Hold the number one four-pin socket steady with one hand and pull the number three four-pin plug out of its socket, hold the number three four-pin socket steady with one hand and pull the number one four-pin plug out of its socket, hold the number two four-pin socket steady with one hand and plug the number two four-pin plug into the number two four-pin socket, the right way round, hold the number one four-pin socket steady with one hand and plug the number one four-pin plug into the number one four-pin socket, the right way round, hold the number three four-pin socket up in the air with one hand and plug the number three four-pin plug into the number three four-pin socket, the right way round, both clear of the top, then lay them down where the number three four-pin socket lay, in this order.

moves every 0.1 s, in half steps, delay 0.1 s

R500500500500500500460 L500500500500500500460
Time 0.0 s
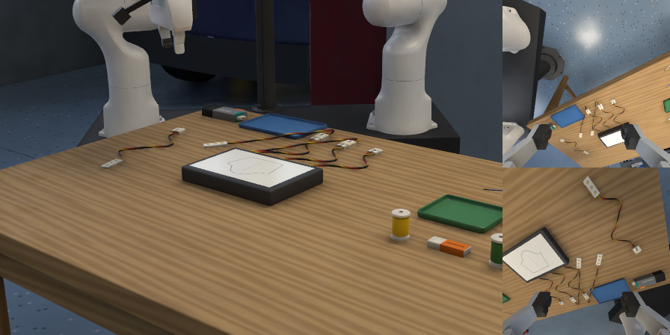C518 R461569656506600497467504594080e424490769 L594550705497600494532496405080e559504822

R511506500502498499460 L493510494498512501460
R529514501507496495460 L481526486496532502460
R553528502511492489500 L470544473492554501500
R572538503514488486460 L460560467488572503500
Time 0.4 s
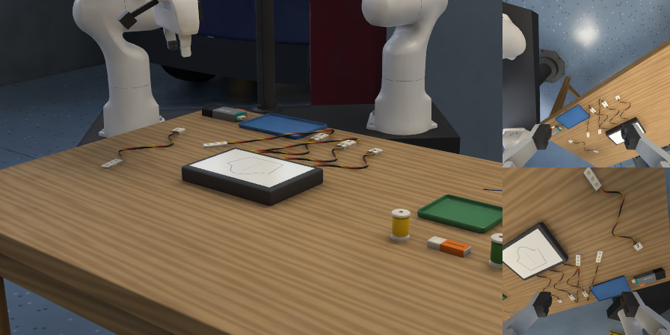C518 R467572656510599502464502593057e426492766 L591555702495600492509493401059e564501823

R587546501517484482471 L454568461486582502470
R593548501518484482500 L451570460485584500500
R591550502518484480500 L449570460482586499500
R592548503515484479500 L452570461480586498500
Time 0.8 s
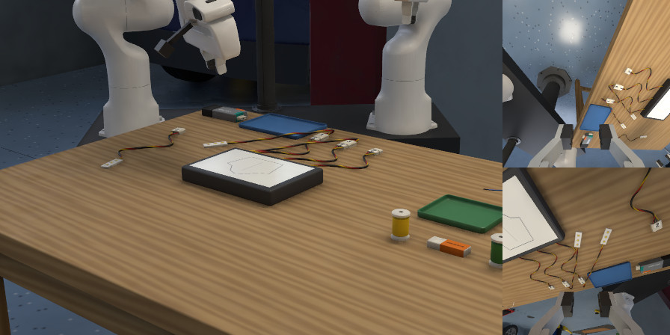C518 R487583657522596517453495588028e431498754 L580570693488598487446483417029e576494817

R594550503515486479500 L452570461477584496500e538474445
R594548503517486478500 L451570460476582495500
R592550503516486476500 L451570460475582493500
R593548501514486475500 L451570460474582494500
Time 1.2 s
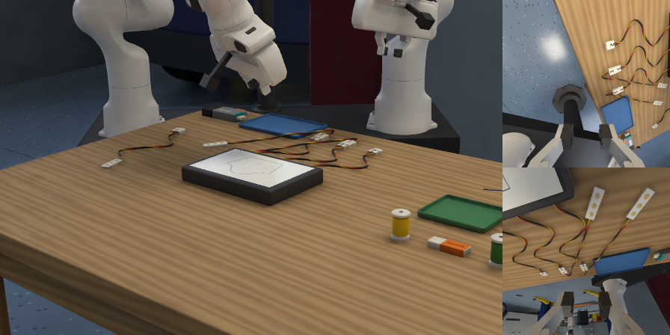C518 R508594658534589532442493581028e437508741 L569586684482596481407477471029e585488801

R594548503514486475500 L449570460471582492500
R593548501514488475500 L451572460469582489500
R587546501514490475500 L454568461469578489500
R581542502512490478500 L455564464471572488500
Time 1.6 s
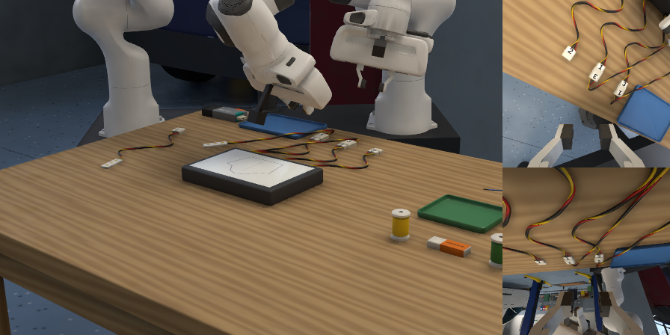C518 R528604658545578545433496574028e443523730 L558601676474593474408485536029e590488779

R567536501510492481500 L463556468474562489500
R548526502505494487500 L470542475479546491500
R525512498503498490500 L481526484485528495500
R513504499 L491512493493514499500
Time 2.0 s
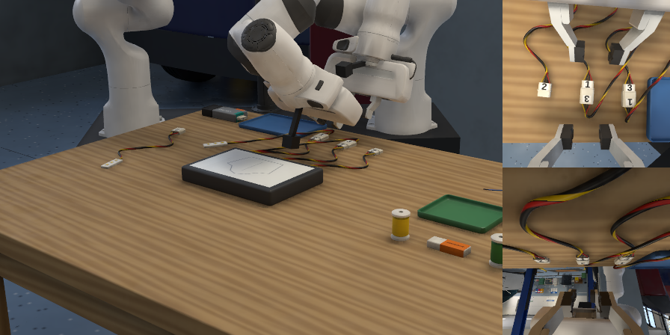C518 R539610659550570551429500570028e447535725 L552610670470591470428499569029e589491765

R506504500 L498504496497504499500
hold
hold
hold
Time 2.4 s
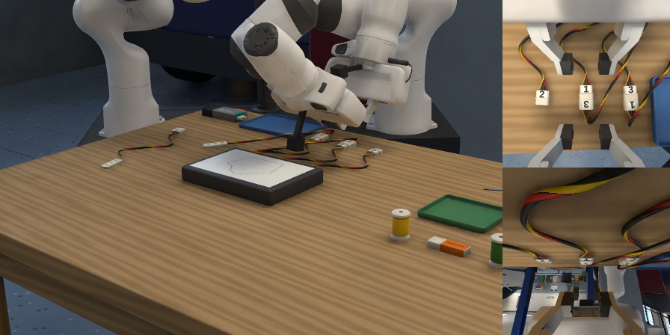C518 R540610659550570551429500570028e448535724 L551611670470591470429500570029e589491764

hold
R507510508 L493512494
R516524517 L489526489
R522534521 L486534486
R519532520 L488530487
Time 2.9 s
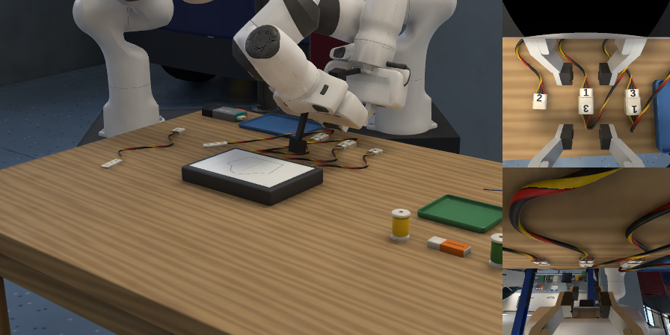C518 R543614661550570551429500570028e449536725 L550615668470591470429500570029e589494758

R512526513 L491524493
R505524507 L497520497
R503520501 L500518500
R500518500 L500518500
